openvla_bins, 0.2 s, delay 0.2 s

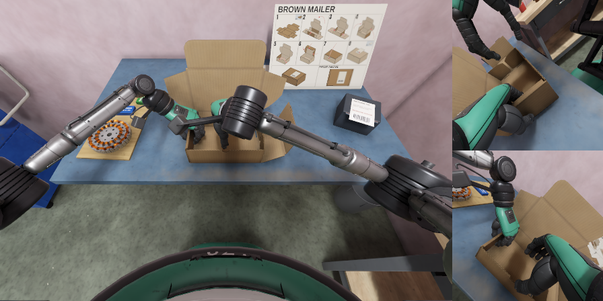R -13 -49 484, -2 48 88, -21 -86 46, 56, tips 15 8 125, 21 78 125, 4 79 125, -12 80 122, -27 85 109. L -119 -36 611, -1 56 83, -100 -7 4, 3, tips 15 -40 123, 21 -58 125, 5 -57 124, -12 -56 120, -27 -57 109. Base. Head 0 52. Camera 1335, 0 -55 -83

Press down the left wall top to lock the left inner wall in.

105 133 127 131 126 127 125 128 130 128 128 129 128 128 128 128 128 128 128 128 128 128 128 128 128 128 128 128 0 128 128 128 128 128 128 128 128 128 128 128 128 128 128 128 128 128 128 128 128
